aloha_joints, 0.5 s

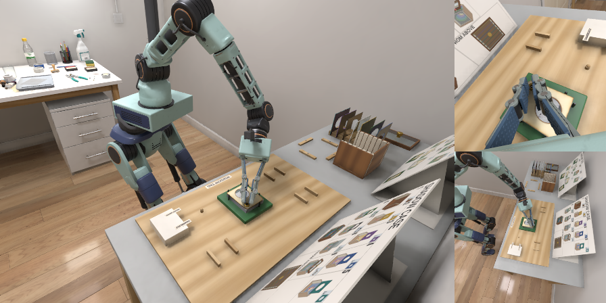R joints 23 50 29 107 82 -64 142, 575 -206 865, 26 -72 -64, -94 -34 0, 10. Torso joints 335. Base. Camera 781 -732 1379, -40 74 -54, 86 50 5
[0.402, 0.866, 0.500, 1.870, 1.436, -1.116, 2.486, 0.07, 0.335, 0.000, 0.000, 0.000]

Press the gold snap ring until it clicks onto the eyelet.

[0.438, 0.817, 0.497, 1.888, 1.540, -1.153, 2.496, 0.25, 0.335, 0.000, 0.000, 0.000]
